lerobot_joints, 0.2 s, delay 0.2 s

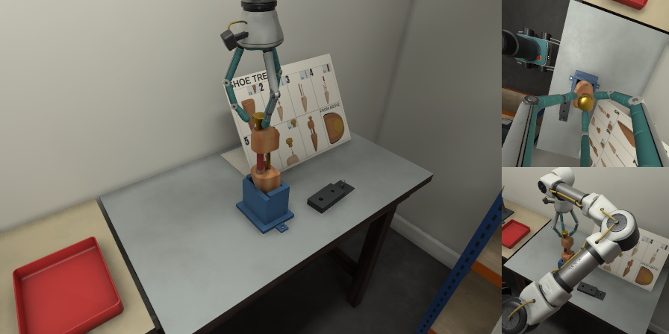R joints 130 33 -106 110 118 -86 88, 541 -90 279, -1 -2 -100, 95 -30 0, 39, tips 0 -25 199, 22 13 199, -23 13 199. Torso joints 277. Base. Camera 112 298 577, 61 -52 -59, -65 -76 -1
{"j1.pos": 130.5, "j2.pos": 33.2, "j3.pos": -106.2, "j4.pos": 109.7, "j5.pos": 118.2, "j6.pos": -85.8, "j7.pos": 88.5, "grip.pos": 22, "thumb_x.pos": 0.0, "thumb_y.pos": -25.5, "thumb_z.pos": 198.5, "index_x.pos": 22.3, "index_y.pos": 13.2, "index_z.pos": 198.9, "middle_x.pos": -22.6, "middle_y.pos": 12.9, "middle_z.pos": 199.0, "t1.pos": 276.8, "forward.pos": 0.0, "left.pos": 0.0, "turn_left.pos": 0.0}

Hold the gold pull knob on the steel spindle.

{"j1.pos": 123.8, "j2.pos": 34.8, "j3.pos": -98.2, "j4.pos": 110.1, "j5.pos": 114.3, "j6.pos": -91.3, "j7.pos": 30.5, "grip.pos": 23, "thumb_x.pos": 0.0, "thumb_y.pos": -26.7, "thumb_z.pos": 199.5, "index_x.pos": 23.3, "index_y.pos": 13.2, "index_z.pos": 199.9, "middle_x.pos": -22.7, "middle_y.pos": 12.8, "middle_z.pos": 198.9, "t1.pos": 277.6, "forward.pos": 0.0, "left.pos": 0.0, "turn_left.pos": 0.0}
